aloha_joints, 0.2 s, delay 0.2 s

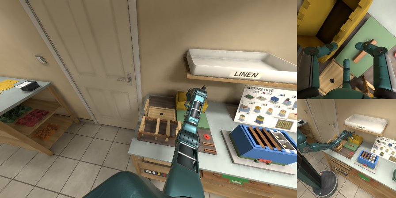R joints -28 53 65 13 -62 151, 676 332 993, 35 8 -93, -56 -78 -28, 52, tips 0 -34 152, 30 17 152, -30 17 152. Torso joints 641. Base. Head 55 42. Camera 78 69 1543, 43 61 -67, 82 -57 0
[-0.497, 0.924, 1.133, 0.226, -1.075, 2.630, 0.35, 0.000, -0.034, 0.152, 0.030, 0.017, 0.152, -0.030, 0.017, 0.152, 0.641, 0.000, 0.000, 0.000, 0.959, 0.732]

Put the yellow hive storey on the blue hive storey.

[-0.481, 1.040, 0.843, 0.202, -0.842, 2.684, 0.35, 0.000, -0.035, 0.152, 0.030, 0.017, 0.152, -0.030, 0.017, 0.152, 0.641, 0.000, 0.000, 0.000, 0.959, 0.732]
